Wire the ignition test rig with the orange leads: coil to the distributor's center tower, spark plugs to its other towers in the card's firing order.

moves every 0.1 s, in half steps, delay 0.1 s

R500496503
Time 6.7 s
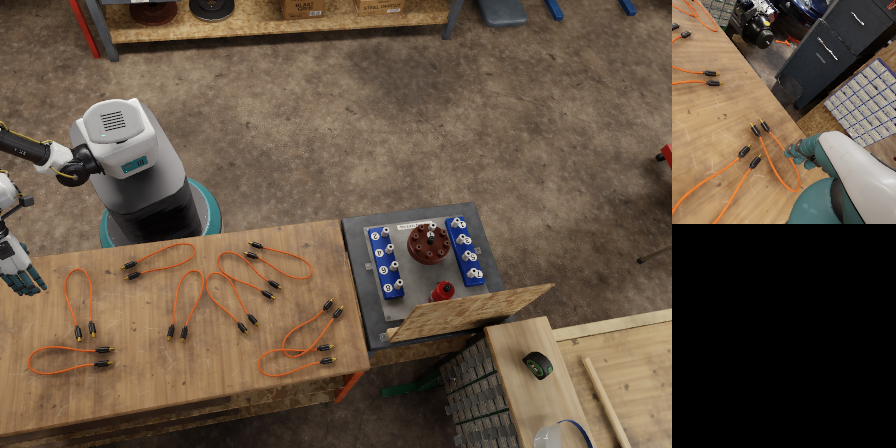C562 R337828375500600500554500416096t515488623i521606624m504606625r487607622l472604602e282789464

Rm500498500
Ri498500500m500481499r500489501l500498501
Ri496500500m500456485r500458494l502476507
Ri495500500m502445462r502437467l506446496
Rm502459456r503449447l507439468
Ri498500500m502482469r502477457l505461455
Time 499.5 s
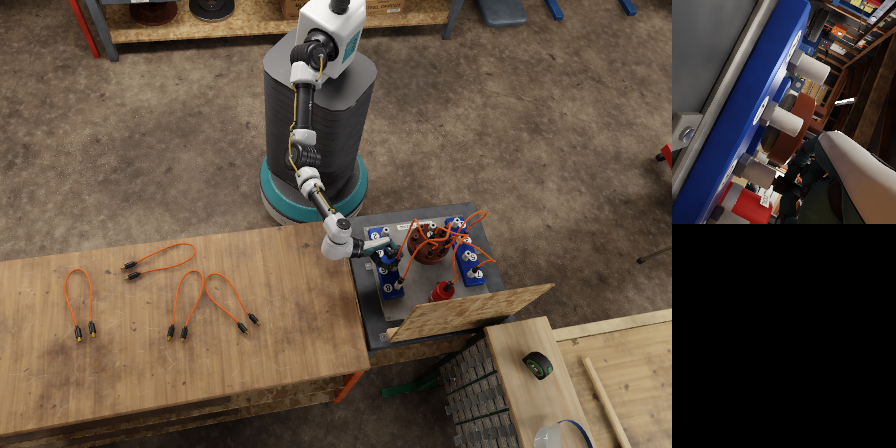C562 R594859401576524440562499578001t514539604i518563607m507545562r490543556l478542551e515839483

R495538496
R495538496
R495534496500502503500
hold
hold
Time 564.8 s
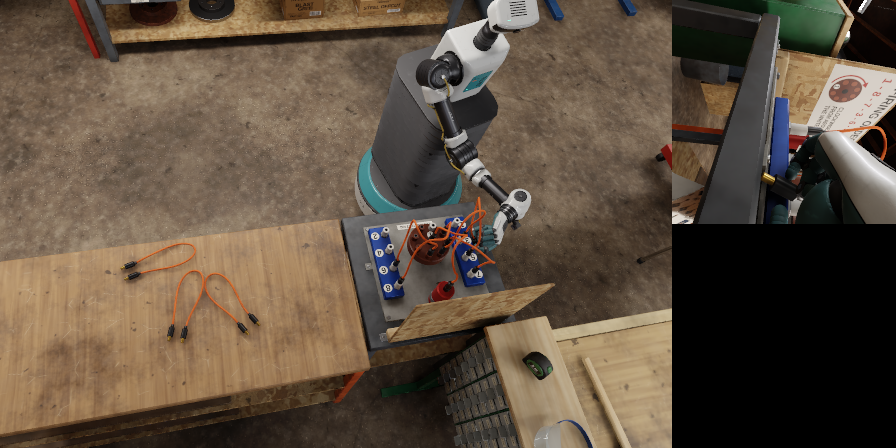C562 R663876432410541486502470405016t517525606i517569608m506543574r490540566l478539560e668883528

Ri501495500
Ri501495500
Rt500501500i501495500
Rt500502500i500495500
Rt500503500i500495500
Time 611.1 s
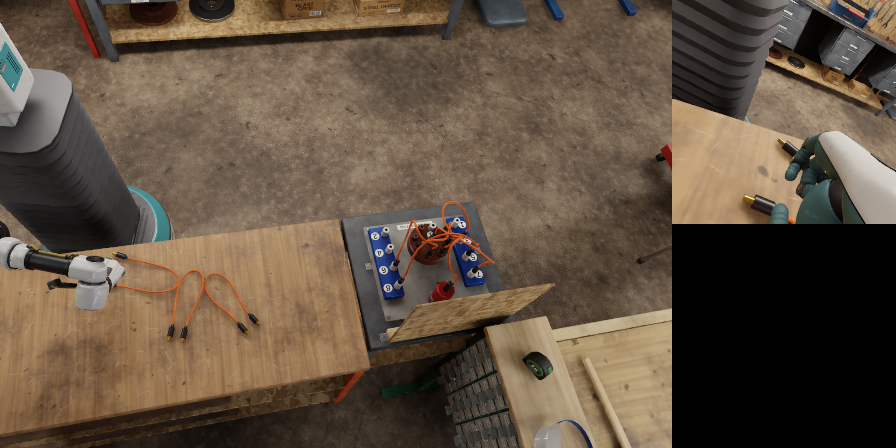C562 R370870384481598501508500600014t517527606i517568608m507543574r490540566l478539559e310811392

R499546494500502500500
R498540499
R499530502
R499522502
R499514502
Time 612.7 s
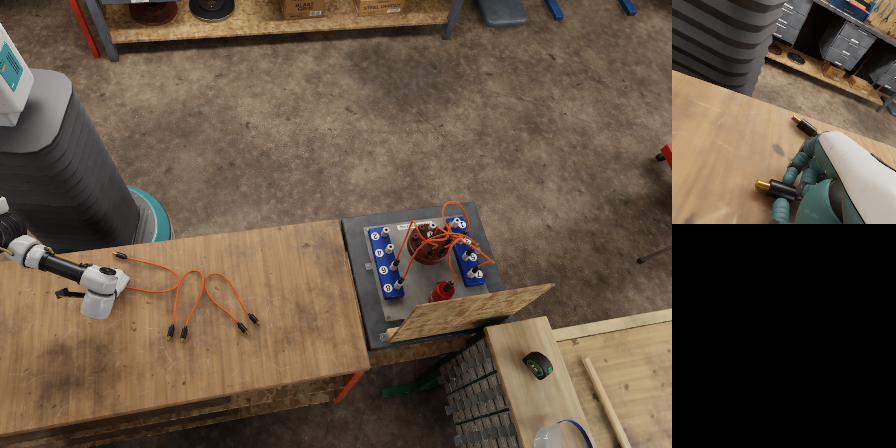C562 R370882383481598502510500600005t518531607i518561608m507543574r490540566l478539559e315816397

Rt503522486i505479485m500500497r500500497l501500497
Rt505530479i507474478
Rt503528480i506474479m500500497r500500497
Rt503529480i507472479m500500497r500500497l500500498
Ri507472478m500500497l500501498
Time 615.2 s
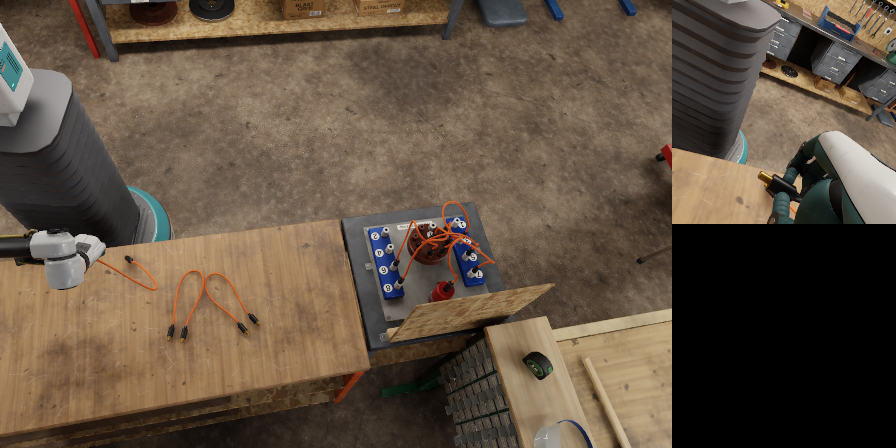C562 R370823383481598501510500600001t520536605i518560608m507545562r490542556l478542551e304778376

hold
hold
hold
hold
hold
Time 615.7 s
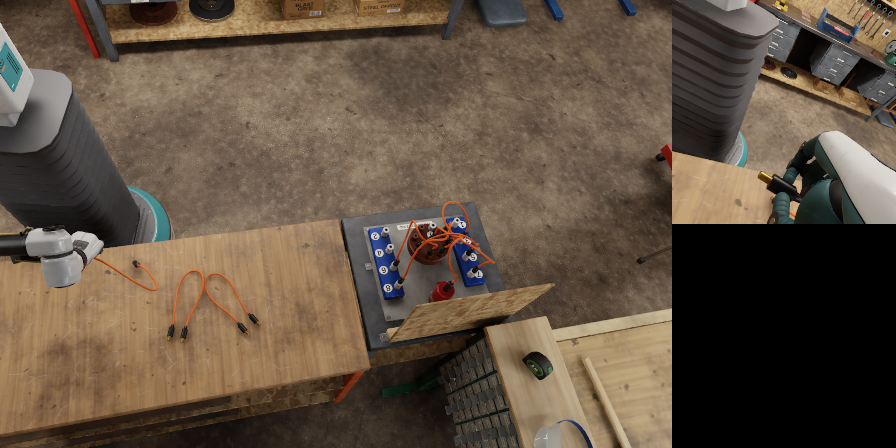C562 R370820383481598502510500600001t520536605i518560608m507545562r490542556l478542551e304777376

hold
R500496503
Rt501526480i507470474r500501500
hold
hold
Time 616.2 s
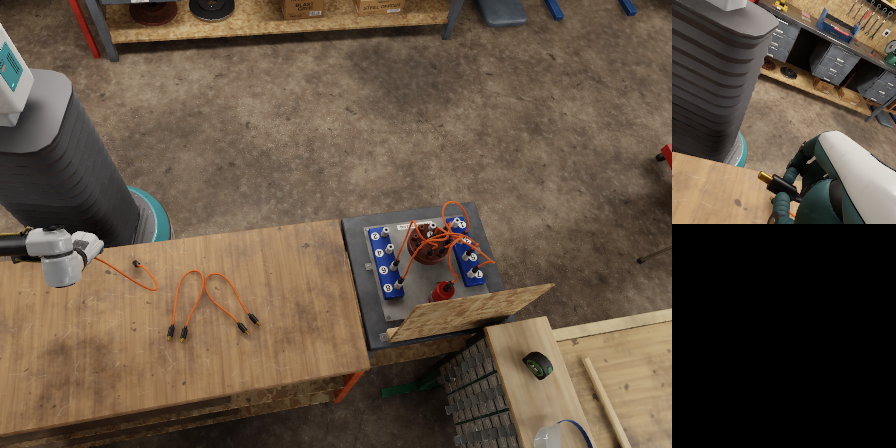C562 R370820383481598502510500600001t519536605i518560608m507545562r490542556l478542551e304777376

hold
R509518504500506500500
R521542505500514500500
R530564507500522500500
R535574506500524500500
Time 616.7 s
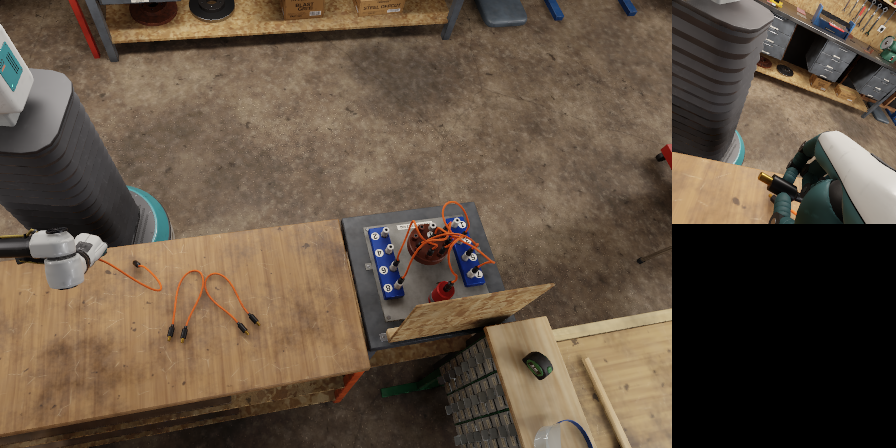C562 R373826383481598503516500599001t518536605i518561608m507545562r490543556l478542551e306785378

R540582507500526500500
R542580506500526500500
R540580507500528500500
R540580507500528500500
R538580505498526499500
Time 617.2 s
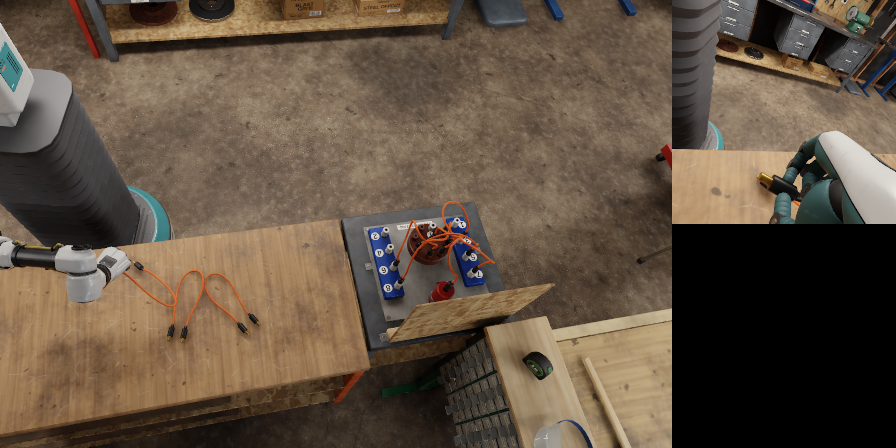C562 R382845384481598508537499593001t518536605i518561608m507545562r490543556l478542551e312800385

R540580507497526500500
R540580507497526500500
R538576505498526499500
R530560502494522495500
R521538498486518492500
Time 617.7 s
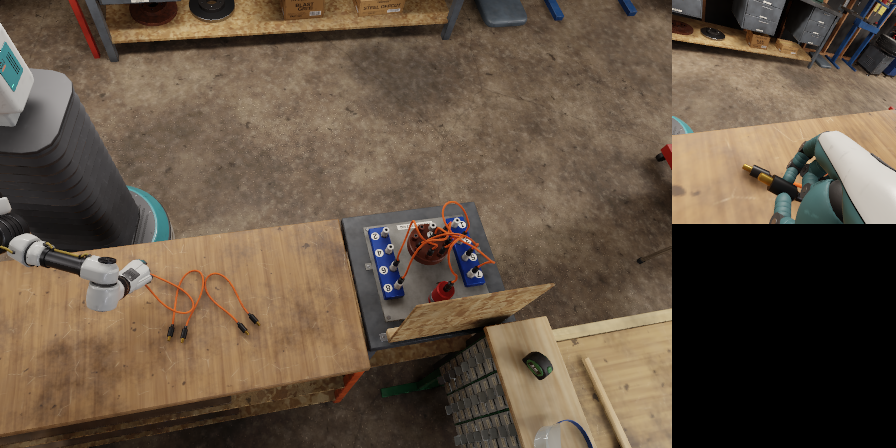C562 R393867385483598512558500582001t518536605i518561608m507545562r490543556l478542551e320812395

R510506493475512490500
R500484490468508486500
R494472491466506485500t502526481i507469473
R493472492466506485500
R496472492465504484500
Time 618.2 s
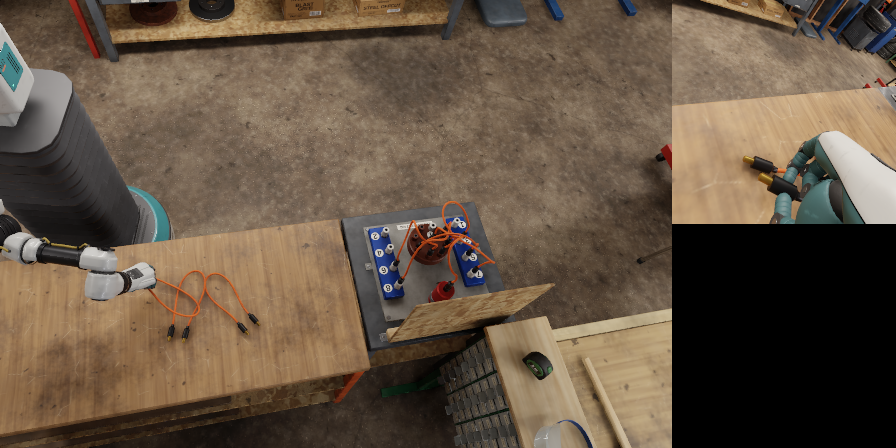C562 R396870382492599493567511574001t517536605i518561608m507545562r490543556l478542551e312814394

R497472490465504484500
R497474490466504485500
R497474490466506485500
R497474490466506485500
R497472490466508485500
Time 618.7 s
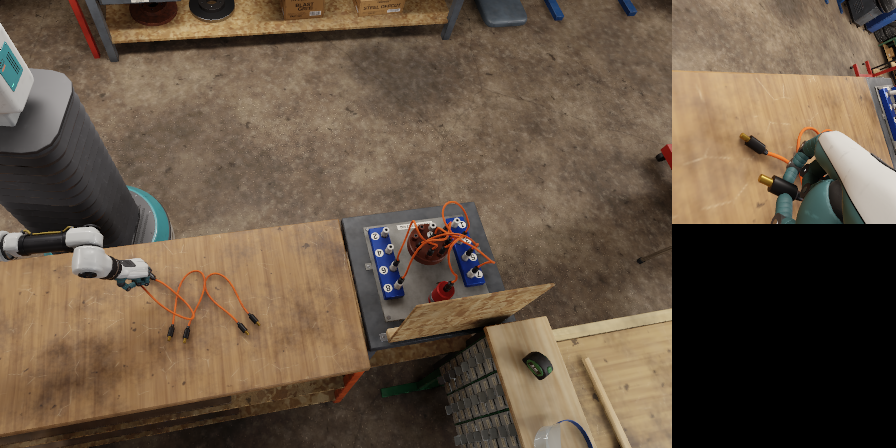C562 R396863378504593463572523565001t517537605i518561608m507545562r490543556l478542551e299810390

R498468489469510485500t505525482
R498464489469514485500
R497462488469516485500
R495462489469516485500
R497460488469516485500
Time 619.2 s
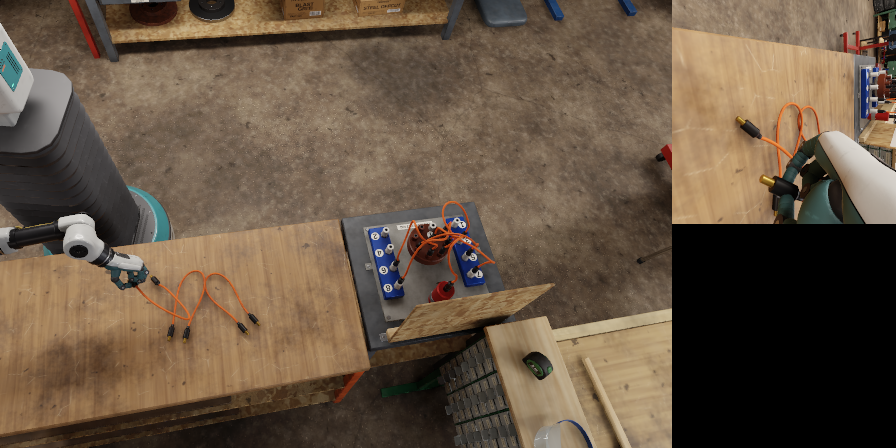C562 R395855374510578438582529550001t515537605i519561608m507545562r490543556l478542551e293810390

R498460489469516485500
R499462487469518485500
R499460487469518485500
R498458486469518485500
R497456488470516483500t507525483i507469472
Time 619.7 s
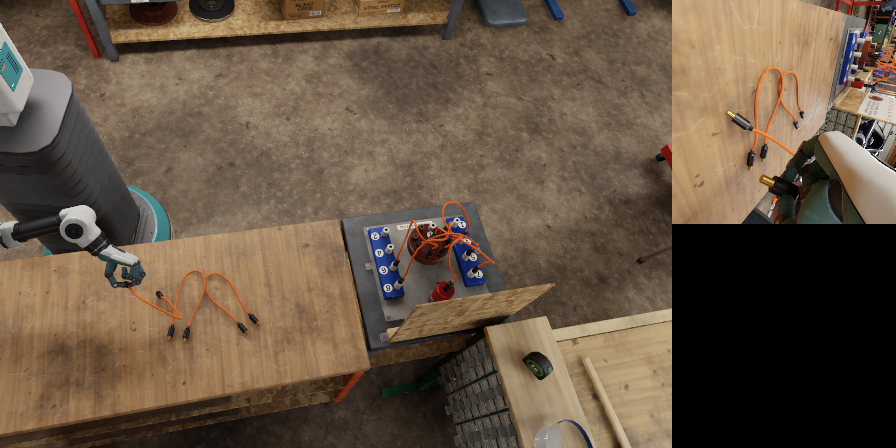C562 R395844369509557418592527529001t515537605i519561608m507545562r490543556l478542551e291819397

R498450489471518482500
R497444490474518478500
R497442490475518477500
R497440490475518477500
R498440489475520477500
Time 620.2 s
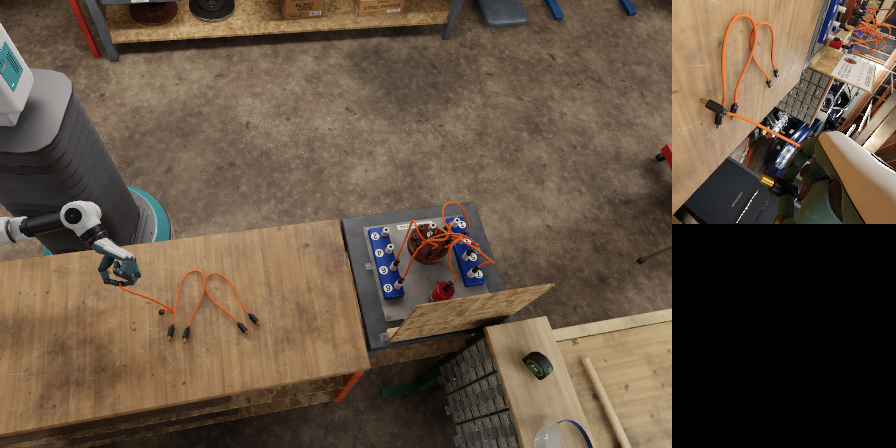C562 R393831365503535406598515509001t515537605i519561608m507545562r490543556l478542551e292825403

R500438490477518478500
R500430493482514484500
R500422497487508491500
R500426500494504495500
R499438502
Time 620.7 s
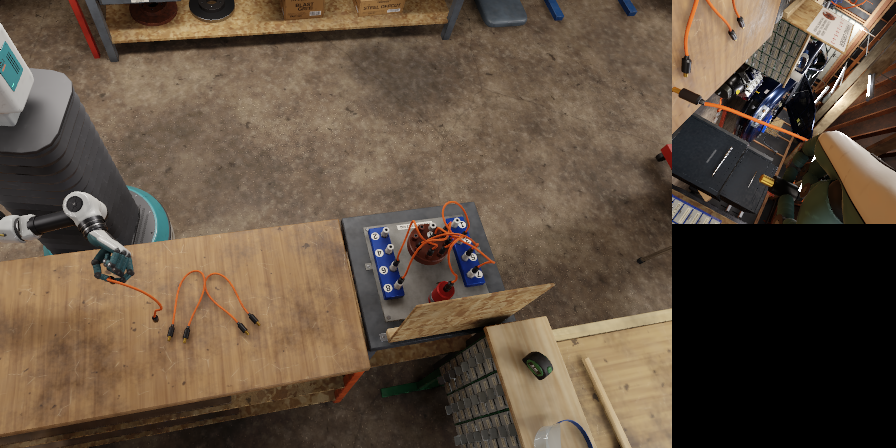C562 R393812362494518402600499494001t515537605i519561608m507545562r490543556l478542551e298826404

R500460503
hold
hold
Rt508525484
hold
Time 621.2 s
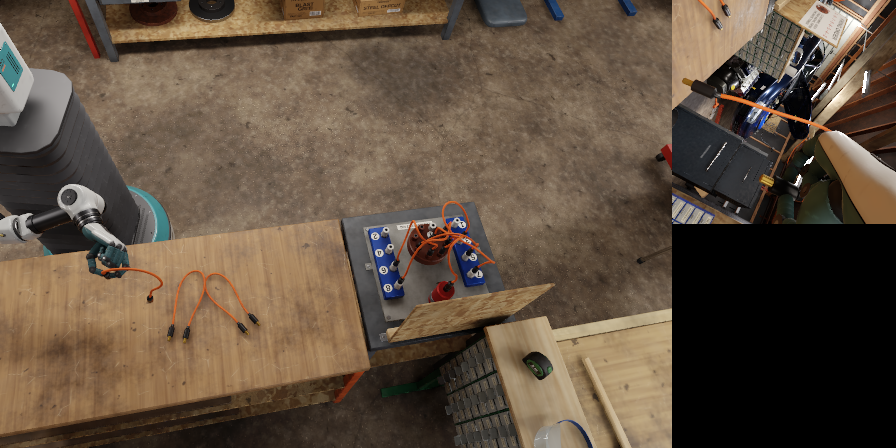C562 R393806362494518402600499494001t515537605i519561607m507545562r490543556l478542551e300824402

hold
hold
hold
hold
hold
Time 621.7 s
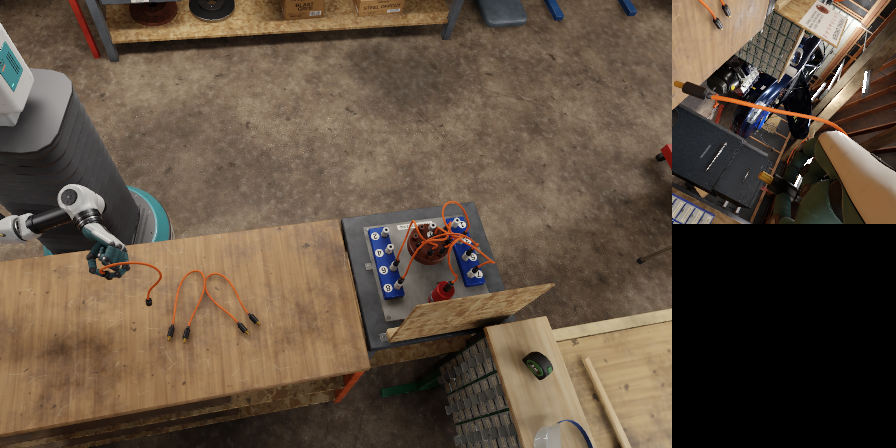C562 R393806362494518402600499494002t519536605i519560607m507545562r490543556l478542551e300824402

hold
hold
hold
R501492506502500501500
R508470516511494505500
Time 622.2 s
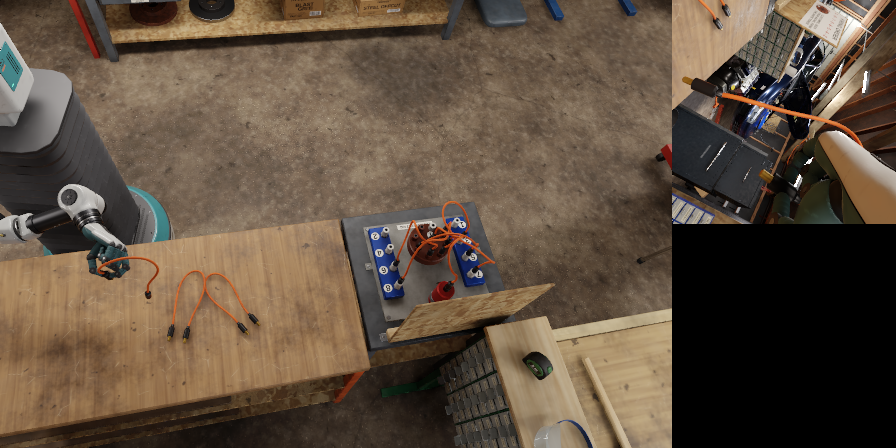C562 R393806362494518402600499494002t519536605i519560607m507545562r490543556l478542551e300824402

R518446530520488510500
R526422546530480517500
R528414557536472519500
R524412565536466519500
R520416564533464516500
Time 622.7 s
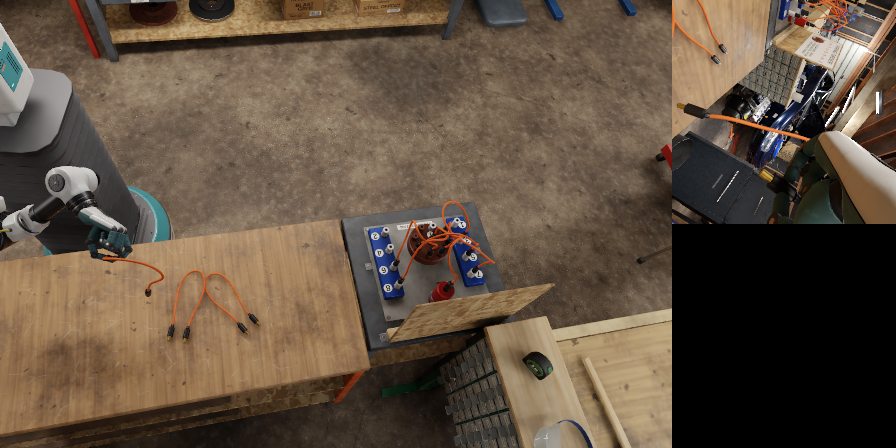C562 R397793370504537407599509508002t520536605i519560607m507545562r490543556l478542551e313819399

R515424561529462514500
R514430559526462512500
R510434557525460510500
R512436558522458507500
R510438561522454504500
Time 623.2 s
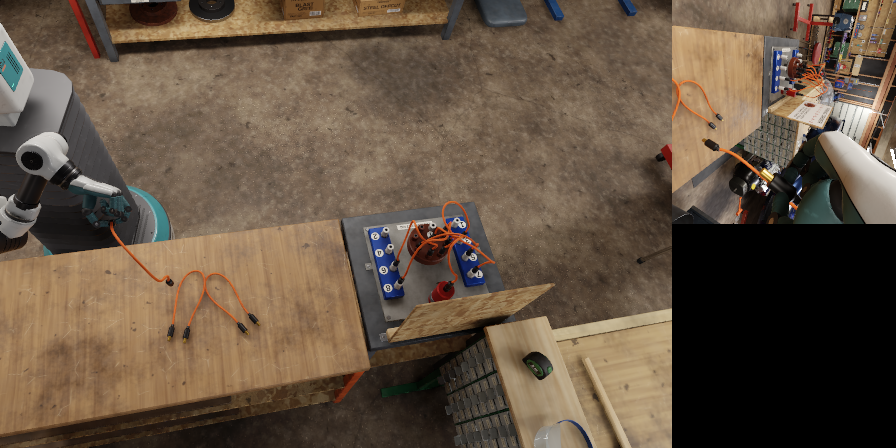C562 R402775386527560424589515543002t520536605i519560607m507545562r490543556l478542551e323800388

R508438568523450502500
R505436571523446499500
R507438572521444495500t502526483i508470473
R507442572519442491500
R507446572518442489500
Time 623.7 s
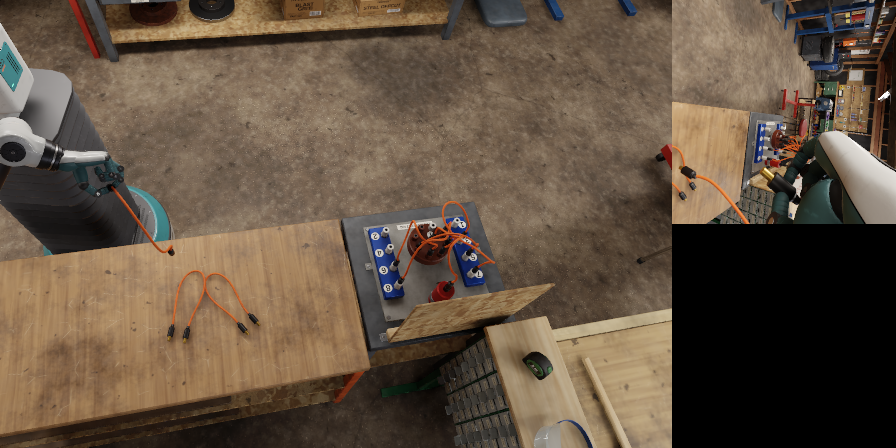C562 R403761403553571454561506579002t520536605i518560607m507545562r490543556l478542551e315777378

R504448570517442487500
R504452570515442483500
R501454570514444481500
R498458570513444479500
R495462571511444478500
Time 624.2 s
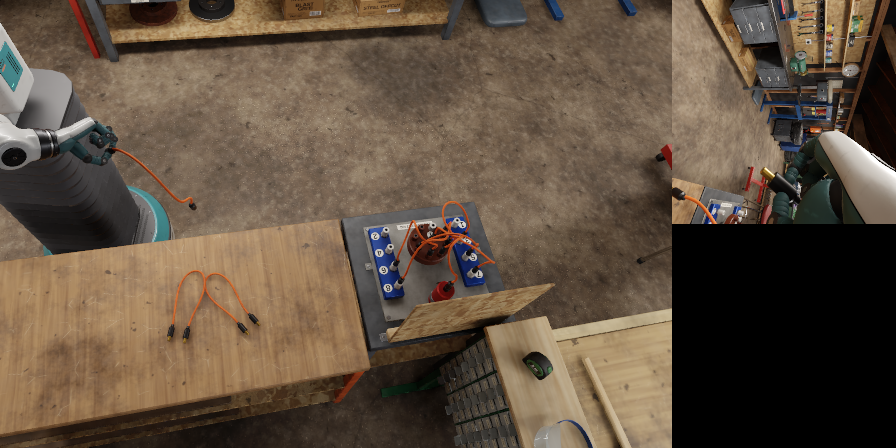C562 R404748423576565500509489599002t520536605i518560607m507545562r490543556l478542551e320775379

R495464571509446477500
R494468570510446475500
R494470570510446473500
R491472570510448473500
R490474572510450473500
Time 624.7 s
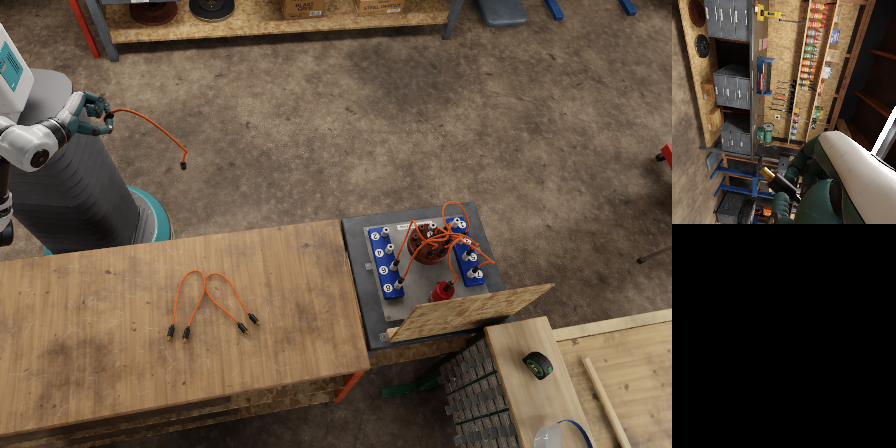C562 R403740441578548540463484592002t520536605i518560607m507545562r490543556l478542551e331780384

R489476573510450470500
R487478572510452470500
R487484565509458474500
R488488553508466479500
R492492531507480488500
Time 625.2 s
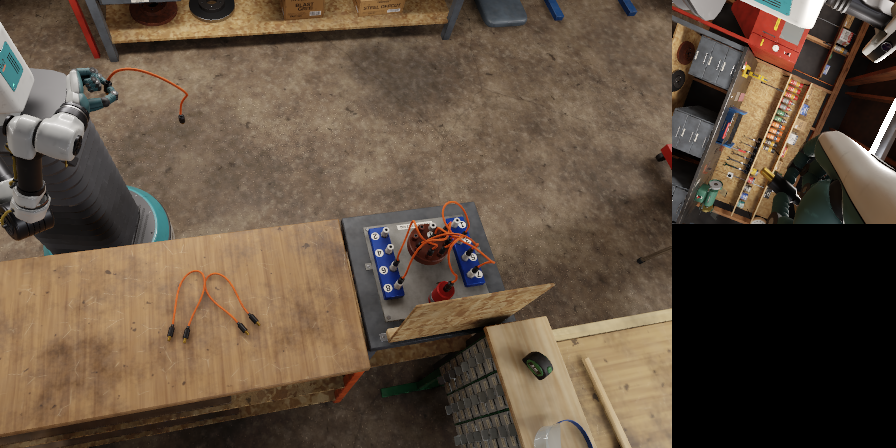C562 R399734459563525574426492566002t520536605i518560607m507545562r490543556l478542551e347786396

Rt501526483i508470473
R496496502
hold
hold
hold
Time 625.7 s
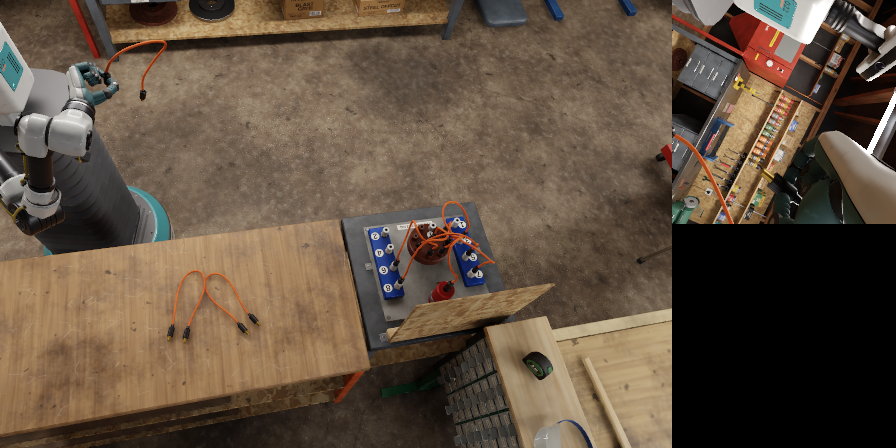C562 R398733463557519580420494559002t519536605i518561607m507545562r490543556l478542551e350787399

hold
R496498505
R496498505
hold
hold
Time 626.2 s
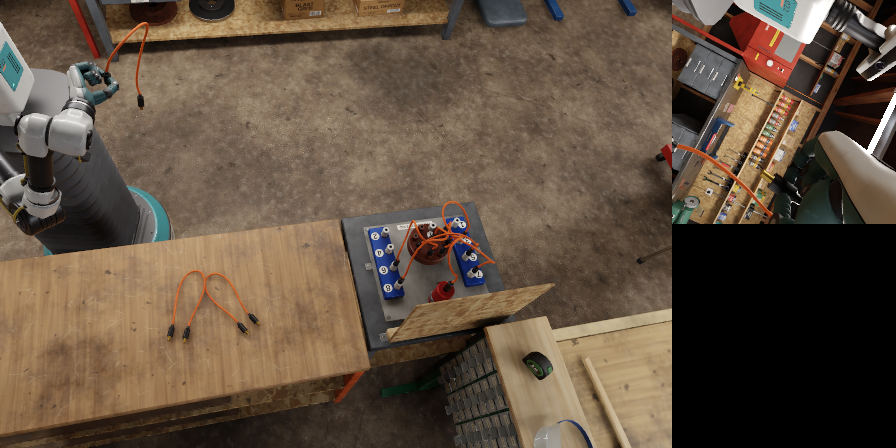C562 R398733464558519579420494559002t518536605i518561607m507545562r490543556l478542551e350787400

hold
hold
hold
hold
R498496503
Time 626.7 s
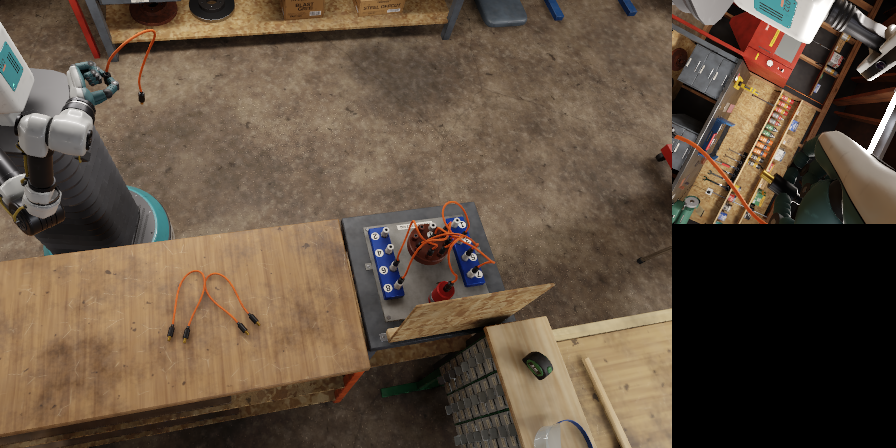C562 R398733464558519579420494559002t518536605i518561607m507545562r490543556l478542551e350787400

hold
B501501499
B505505496
B512512492
B520520486
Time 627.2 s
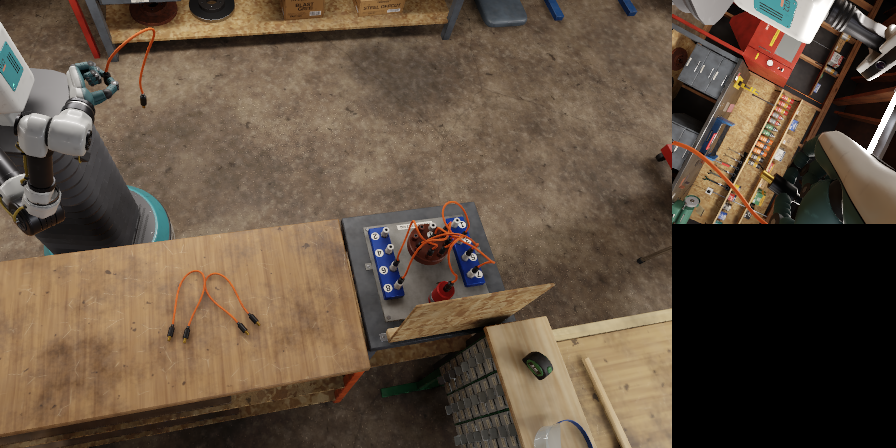C562 R398733463558519579420494560002t518536605i518561607m507545562r490543556l478542551e351787400

B527528480
B533534476
B539539472
B543543469
B547546466
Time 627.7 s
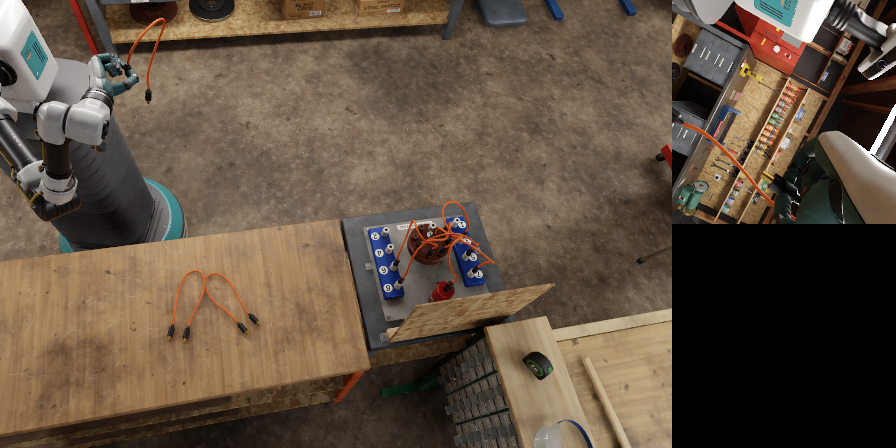C562 R411733472564519575425494566002t518536605i518561607m507545562r490543556l478542551e359787411

B547546466
B548547466
B547546467
B545544468
B540540471
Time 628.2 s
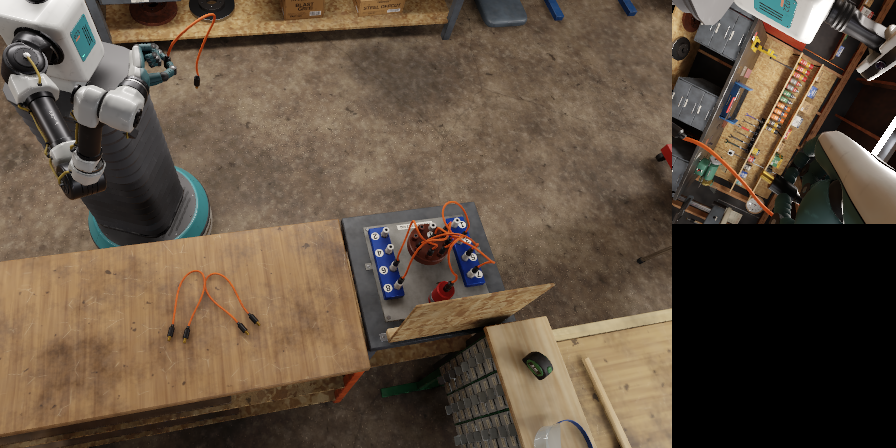C562 R433733480573519566434494575002t518536605i518561607m507545562r490543556l478542551e373787427

B535535474
B529529478
B522522484
B515515489
B507508495
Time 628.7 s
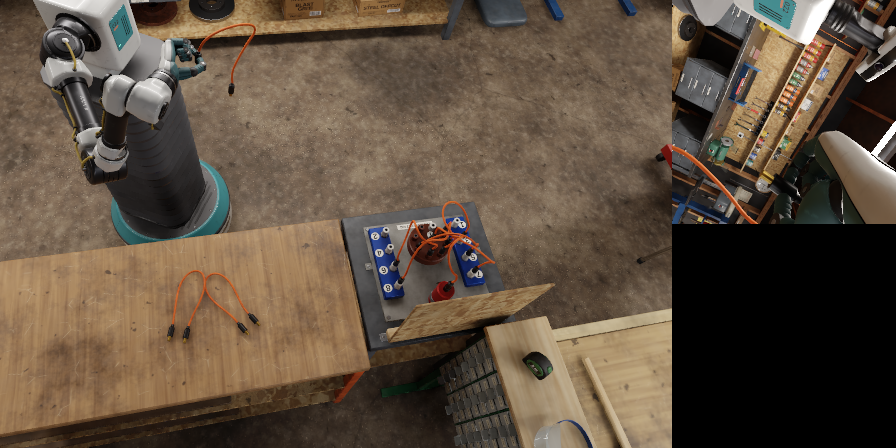C562 R450733484578519559441494580002t518536605i518561607m507545562r490543556l478542551e383787436

hold
B500500500
B501501499
B502502498
B503503498
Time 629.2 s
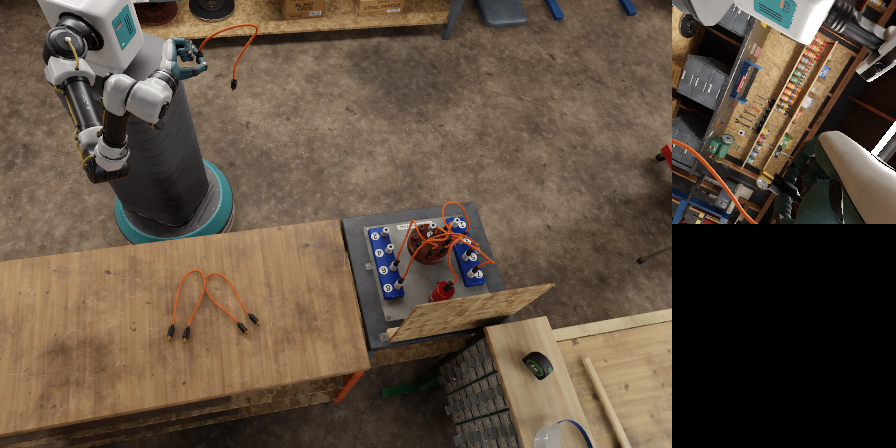C562 R450733484579519558442494581002t518536605i518561607m507545562r490543556l478542551e386787438

B504504497
B505505497
B505506496
B505506496
B506506496
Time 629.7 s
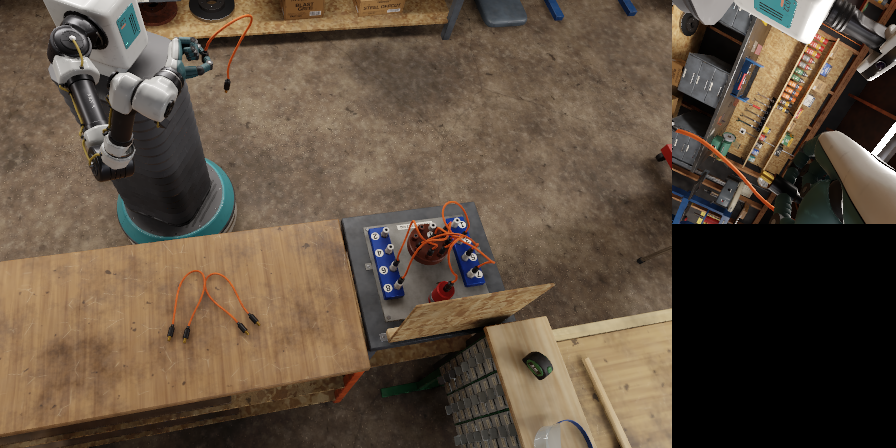C562 R453733485580519557443494582002t518536605i518561607m507545562r490543556l478542551e388787439

B507506495
B507507495
B507507495
B507508495
B507508494
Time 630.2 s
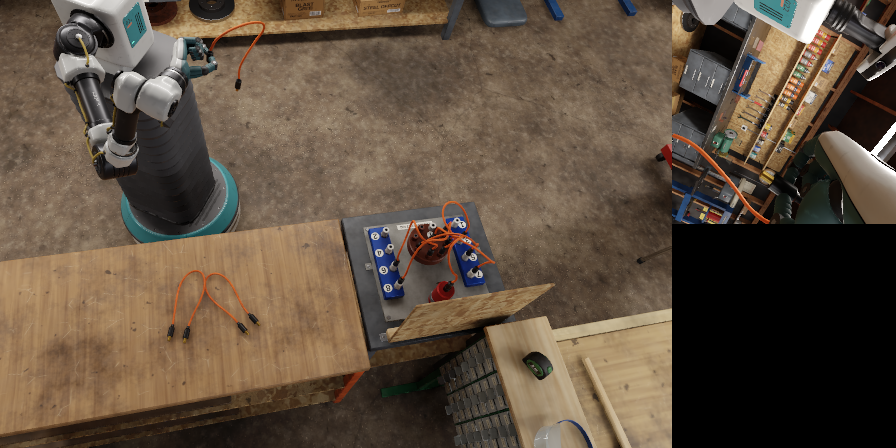C562 R457733485581519556444494583002t518536605i518561607m507545562r490543556l478542551e390787441

B507508494
B508508494
B508508495
Rt503525484i508470472 B508507495
B507507495
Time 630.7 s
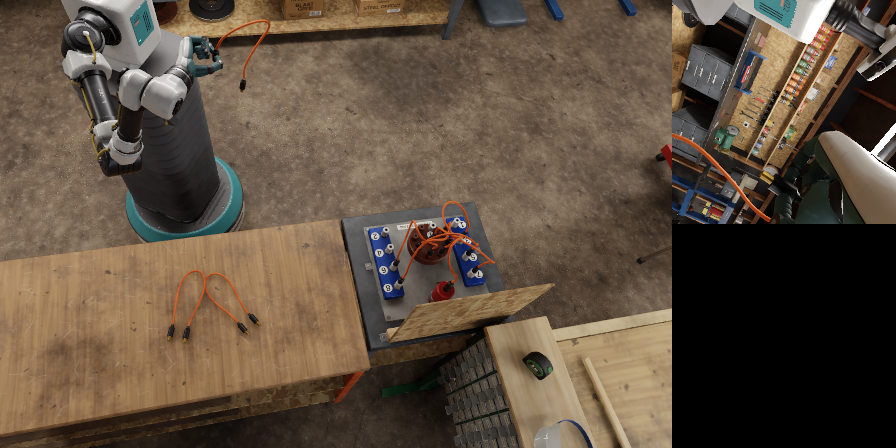C562 R460733486582519554446494584002t518536605i518561607m507545562r490543556l478542551e393787443

B507507495
B506507495
B506506495
B506506496
B505506496
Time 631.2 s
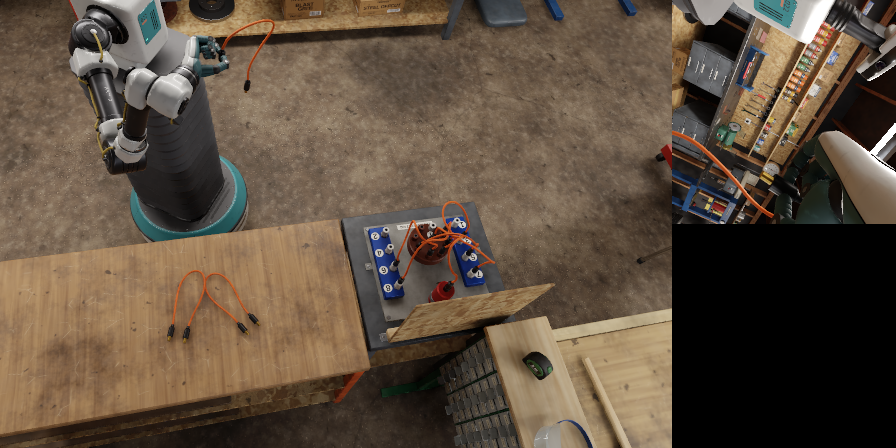C562 R463733487583519553447494585002t517536605i518561607m507545562r490543556l478542551e395787445

B504505496
B504504497
B504503498
B503503498
hold
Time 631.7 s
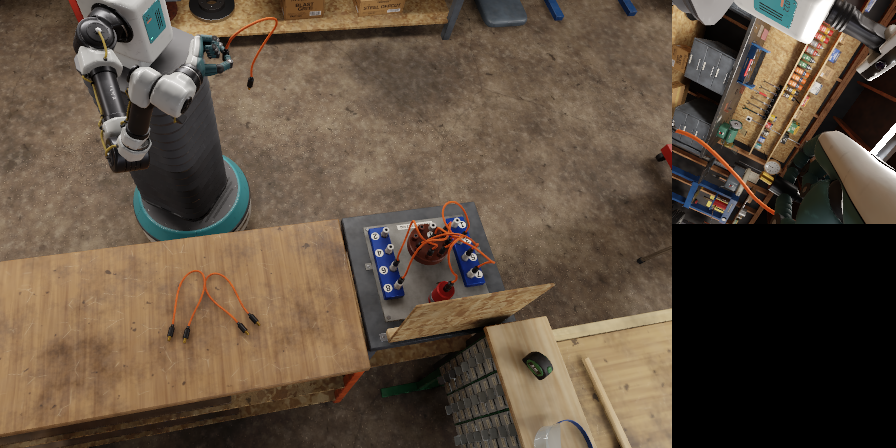C562 R465733487583519552448494585002t517536605i518561607m507545562r490543556l478542551e397787446

B501501499
hold
hold
hold
B501501500
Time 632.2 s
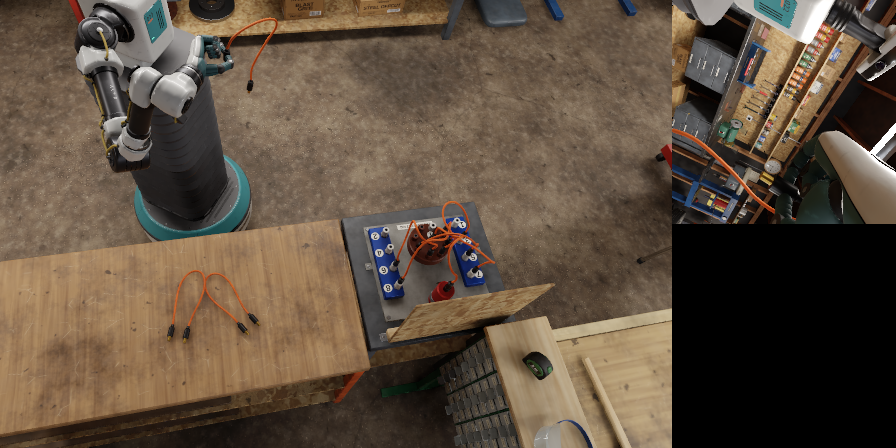C562 R466733487584519552449494586002t517536605i518561607m507545562r490543556l478542551e397787446

hold
B501502499
B501502499
B502502498
B502502498
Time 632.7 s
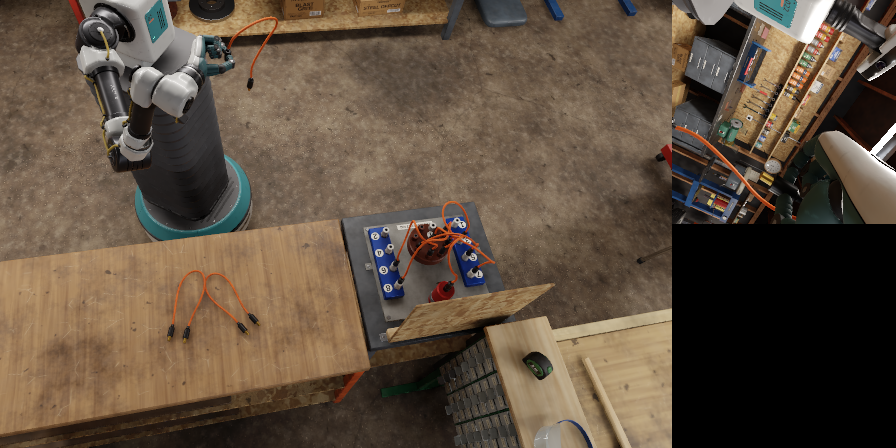C562 R467733487584519551449494586002t517536605i518561607m507545562r490543556l478542551e398787447

B502502498
B502502499
B503502499
B503503498
B503503497
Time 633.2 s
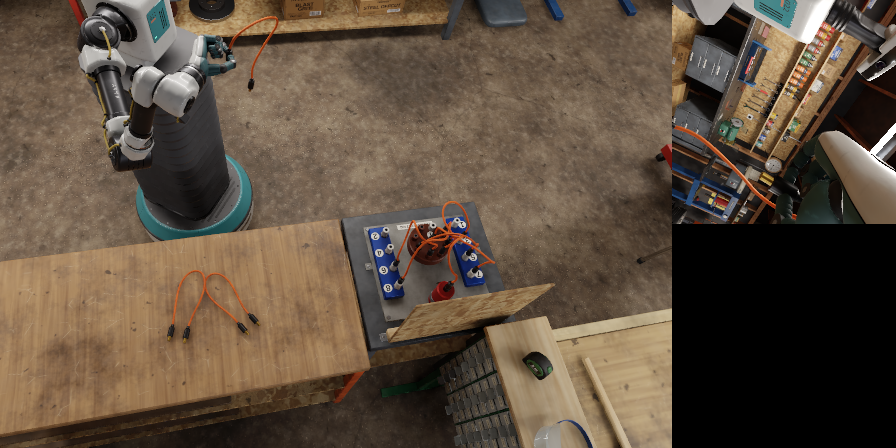C562 R468733487584519551449494586002t517536605i518561607m507545562r490543556l478542551e399787447

B503503498
B503503498
B503504498
B503504497
B504504497
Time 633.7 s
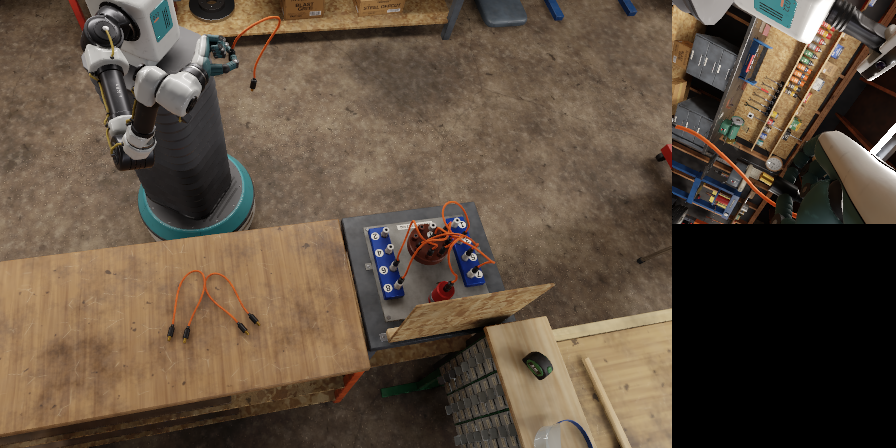C562 R469733487584519550450494586002t517536605i518561607m507545562r490543556l478542551e400787448

B504504497
B504504497
B503504497
B504504498
B504504498
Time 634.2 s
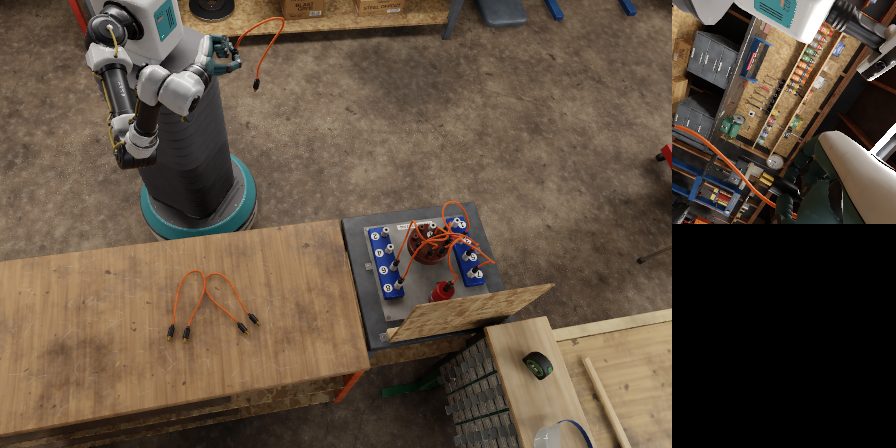C562 R471733488585519549451494587002t517536605i518561607m507545562r490543556l478542551e401787449

B504504497
B503504497
B504504497
B504504497
B504503497
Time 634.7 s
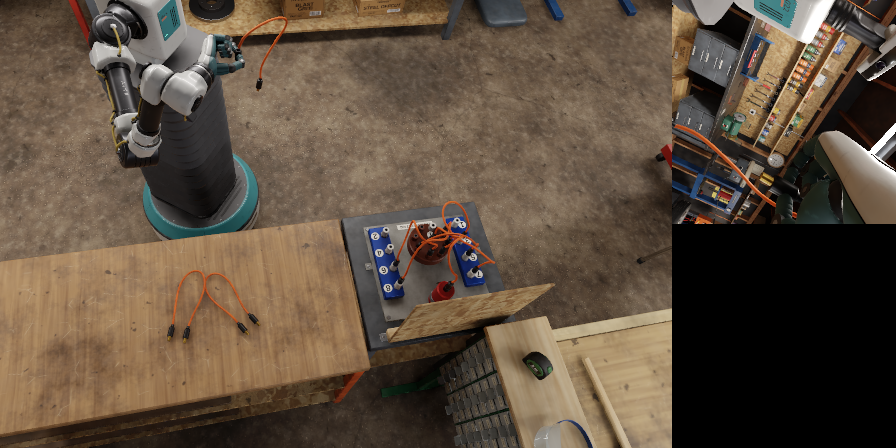C562 R473733488585519548452494587002t517536605i518561607m507545562r490543556l478542551e403787450

B503503498
Rt505525485 B503504498
B503504497
B504503497
B503503498
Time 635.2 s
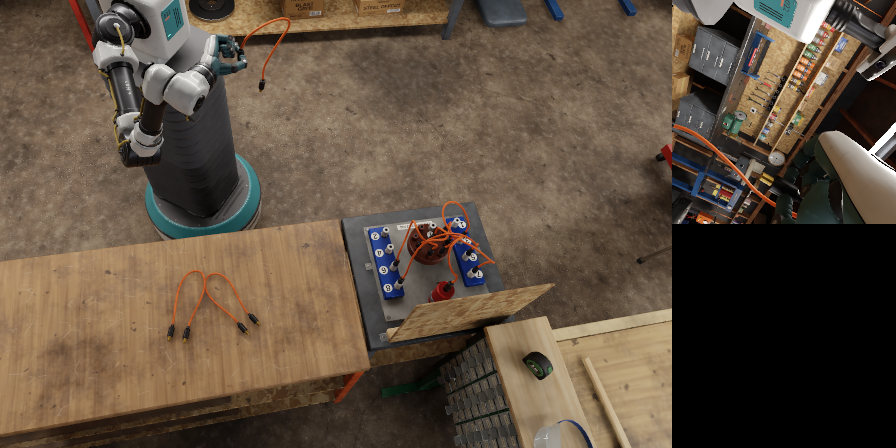C562 R475733488586519547453494588002t517536605i518561607m507545562r490543556l478542551e404787451

B503503498
B503503498
B503503498
B502503498
B502502498
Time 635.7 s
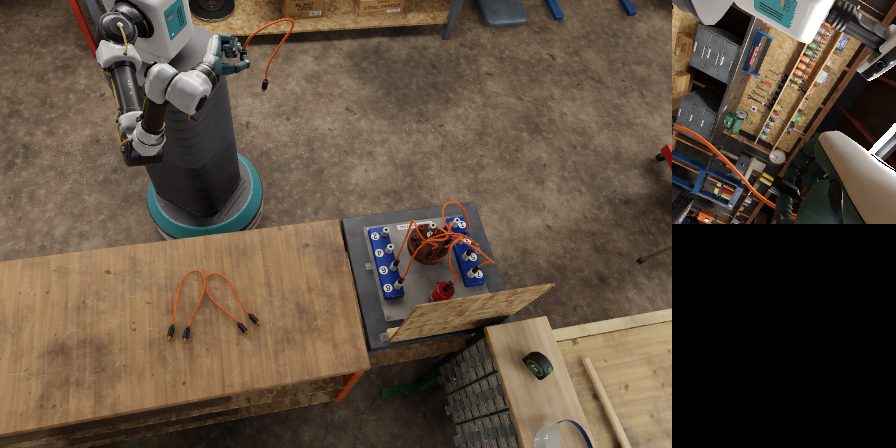C562 R476733488586519547453494588002t517536605i518561607m507545562r490543556l478542551e406787451

B502502499
B502502499
hold
B501501499
hold
